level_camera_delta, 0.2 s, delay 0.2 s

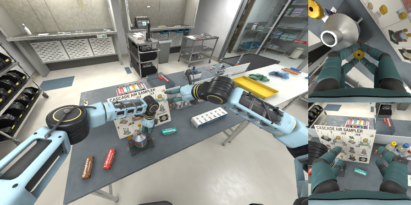R 109 317 418, -42 57 70, 86 0 51, 83, tips 19 -50 131, 19 49 131, -19 49 131, -19 -49 131. L -35 565 359, -7 100 -2, 35 5 94, 3, tips 19 10 130, 19 -9 131, -19 -9 130, -19 9 130. Base. Camera 698, 0 68 74, 100 0 0

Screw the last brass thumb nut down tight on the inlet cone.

R499500500500500500499t500500500i500500500m500500500r500500500 L498492500508376503511t500505501i500495500m500493501r500506501 B500500500
